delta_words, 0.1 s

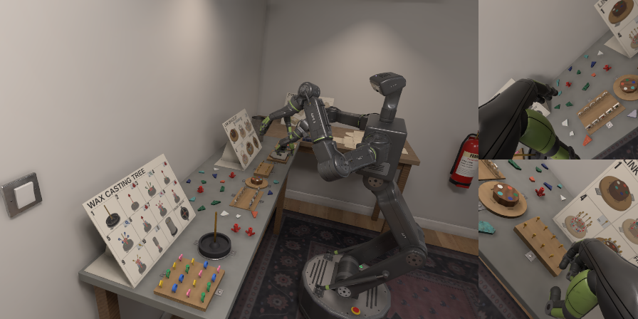R 307 646 1564, 0 100 1, -100 0 1, 18, tips 16 24 106, 17 70 108, 6 43 74, -10 40 66, -21 39 60. L 183 377 1148, -1 100 0, 90 1 -43, 96, tips 15 12 123, 21 -106 124, 4 -106 125, -13 -107 122, -28 -104 102. Base. Camera 736, 3 40 92, 100 -7 0

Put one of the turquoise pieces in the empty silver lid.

R left 20 up 1 near 57 ccw 11 close 1t500500500i500500500m500500499r499500500l500500500 L up 1
